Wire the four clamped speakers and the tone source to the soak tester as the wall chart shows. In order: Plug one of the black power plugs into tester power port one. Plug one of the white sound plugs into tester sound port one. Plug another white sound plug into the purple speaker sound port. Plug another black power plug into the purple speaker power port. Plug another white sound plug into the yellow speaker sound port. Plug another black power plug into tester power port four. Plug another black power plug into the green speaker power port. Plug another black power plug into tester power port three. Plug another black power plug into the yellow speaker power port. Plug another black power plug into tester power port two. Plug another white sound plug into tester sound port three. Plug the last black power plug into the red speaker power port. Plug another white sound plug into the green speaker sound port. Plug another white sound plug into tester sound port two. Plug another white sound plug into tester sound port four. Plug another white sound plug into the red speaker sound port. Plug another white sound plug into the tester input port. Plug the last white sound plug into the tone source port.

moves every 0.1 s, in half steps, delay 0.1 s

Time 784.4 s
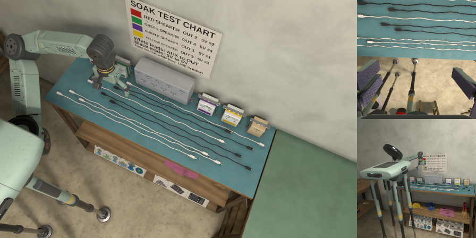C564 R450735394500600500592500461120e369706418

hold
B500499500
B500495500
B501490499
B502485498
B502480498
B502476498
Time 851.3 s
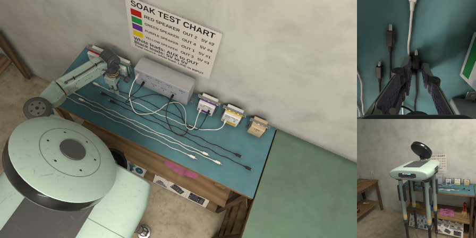C564 R440801435497600501532500595017e385733364

hold
hold
hold
hold
hold
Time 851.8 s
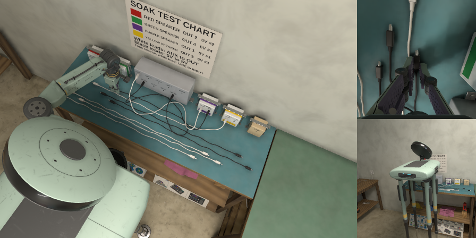C564 R440801435497600501532500595010e385733364

hold
hold
R504480499
R508456499500504500500
R508432499500524500500
R504416501500546500500e507468495
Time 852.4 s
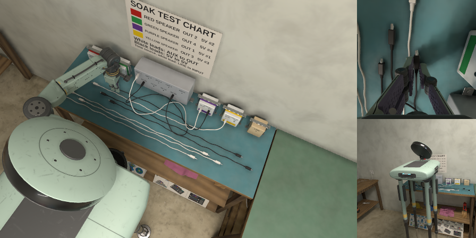C564 R440796435497600501533500595010e385732364

R499412506500562500500e507468495
R495412509500572500500e508476499
R496434511500576500500e507490503
R496458511500574500500e505502507
R496484511500576500500e502514510
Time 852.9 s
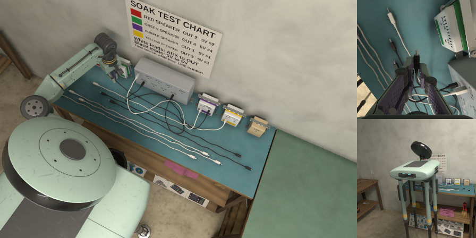C564 R440775437498600503578499563010e387725363

R494506513500576502500e497524509
R494528513500576502500e496534511
R496546513500576500500e493542509
R498560514502576500500e493546509
R500566516502570500500e496546511
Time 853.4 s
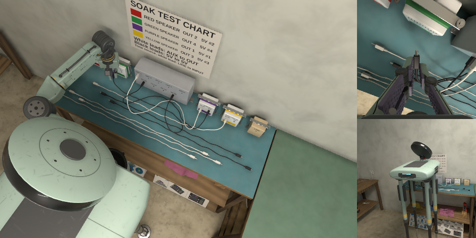C564 R439778440501600504600500498010e386732366

R503552518500550500500
R507534521500530500500
R510516523
R510508525
R506502515
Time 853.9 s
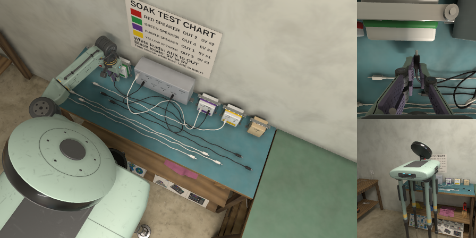C564 R440789445502600503591499459010e387741370

hold
R500500500502502500500
hold
R500500500500500500500
hold
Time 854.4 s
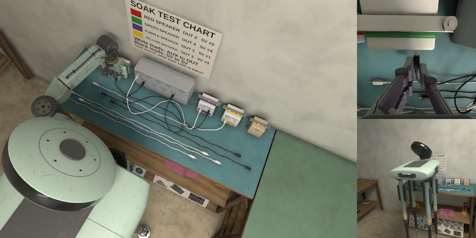C564 R441790447502600504591500459010e388741371

R500498502
R503498504
R505500507
R505500509
R504500512
R504498512
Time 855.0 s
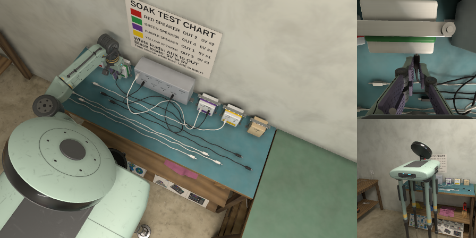C564 R442789448502600504591499459010e390741373

R506498513
R506498515
R507498517
R509500517
R509500517
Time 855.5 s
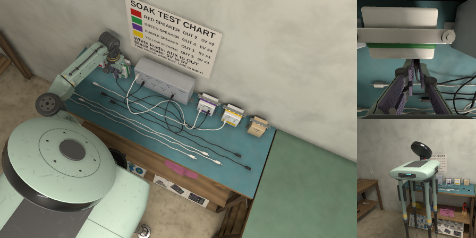C564 R443789450502600502591499459010e392741375

hold
R503500504
R500500498e493494491
R499500496
hold
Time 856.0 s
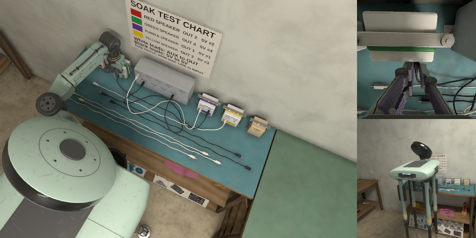C564 R443789451502600503591500459010e392741374

hold
R500498498500500500510
hold
hold
hold
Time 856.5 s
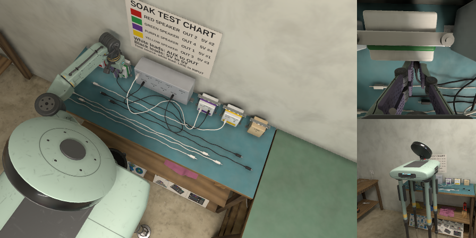C564 R443789450502600504591500460013e391740374

hold
hold
R500492498
R497476492
R491456483500490500500
R483438470500468500500
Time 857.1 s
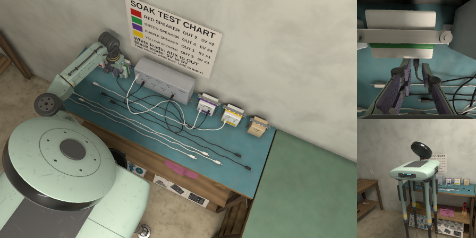C564 R443787450502600504591500459020e391739373

R478442461498448500532e483460466
R473460456498436500500e480460461
R471484458498430500500
R474502465500430498500
R475512469500428498500e481490467
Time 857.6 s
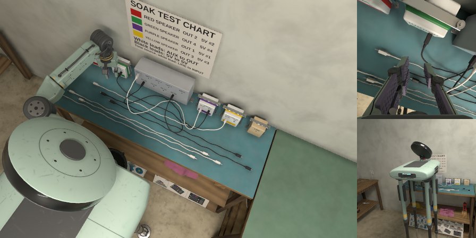C564 R437776440500600505600500504032e386731365

R477518469498428500500e483490468
R477522471498428500500e486490472
R480522473498428500500e486494474
R480524475498430498500e488494474
R480536473500430500500
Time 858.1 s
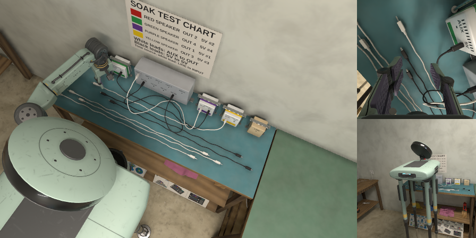C564 R430780433498600503577500564052e381729357

R480542477500442500500
R490538485500464500500
R495530493500482500500
hold
hold
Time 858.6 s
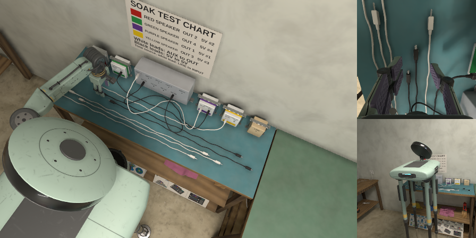C564 R427790428497600502542500591052e378731352

hold
R500514502498500500468
R498530502498502500500
R498540502e496516503
R500540500e496514501
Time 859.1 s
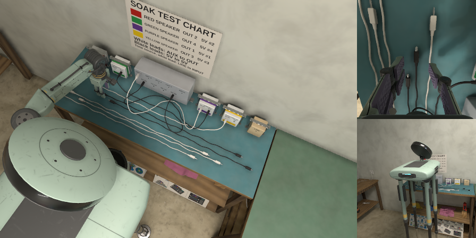C564 R426794428497600501542501591042e378732352

R500536500e496514501
R500530500e496514499
R500516500e498506498
hold
hold
